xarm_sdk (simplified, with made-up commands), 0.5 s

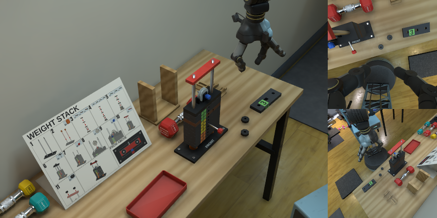R 656 3 348, 2 -3 -100, 1 -100 3, 46, tips 0 -36 176, 30 125 157, 0 34 178, -30 119 162. Camera -248 825 1186, 67 -35 -66, -49 -87 -4
arm.set_servo_cartesian([655.5, 2.7, 347.7, 178.3, -1.1, 0.9])
arm.set_gripper_position(256)
arm.move_thumb(0.0, -35.6, 175.6)
arm.move_index(30.3, 124.7, 156.9)
arm.move_middle(0.0, 33.6, 178.1)
arm.move_ring(-30.3, 118.5, 162.3)

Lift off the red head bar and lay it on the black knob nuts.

arm.set_servo_cartesian([676.4, 88.6, 410.6, 178.8, -0.2, -39.7])
arm.set_gripper_position(257)
arm.move_thumb(0.0, -36.0, 175.4)
arm.move_index(30.3, 124.9, 156.6)
arm.move_middle(0.0, 33.7, 178.0)
arm.move_ring(-30.3, 125.3, 156.9)
